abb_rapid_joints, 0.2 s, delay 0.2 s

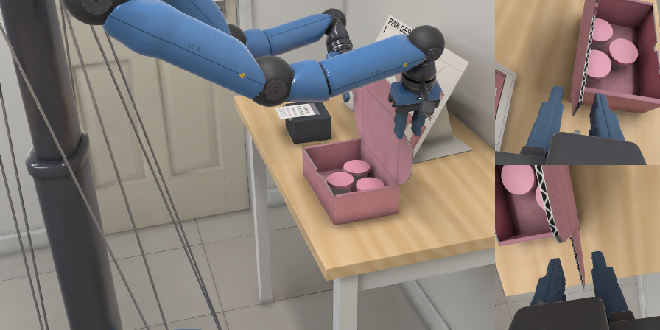R joints -14 49 53 14 -102 -87, 664 -14 238, -6 24 -97, 97 24 0, 30. L joints 29 29 66 50 -104 -96, 584 303 179, 19 -74 -65, -97 -24 -1, 30. Torso joints 832. Base. Camera 378 -1392 966, -4 86 -50, 100 2 -6
T_ROB_R: MoveAbsJ [-14.0,48.8,53.2,14.4,-101.5,-87.0], vmax, fine, tool0;
T_ROB_R: g_MoveTo 29.8;
T_ROB_L: MoveAbsJ [28.7,28.7,65.9,49.6,-103.9,-96.3], vmax, fine, tool0;
T_ROB_L: g_MoveTo 30.1;
Set_torso [831.6];
Set_base [0.0,0.0,0.0];

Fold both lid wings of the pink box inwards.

T_ROB_R: MoveAbsJ [-14.6,48.2,49.8,14.2,-97.5,-87.5], vmax, fine, tool0;
T_ROB_R: g_MoveTo 23.8;
T_ROB_L: MoveAbsJ [26.6,27.9,64.3,49.4,-100.8,-96.8], vmax, fine, tool0;
T_ROB_L: g_MoveTo 24.1;
Set_base [0.0,-0.1,0.0];
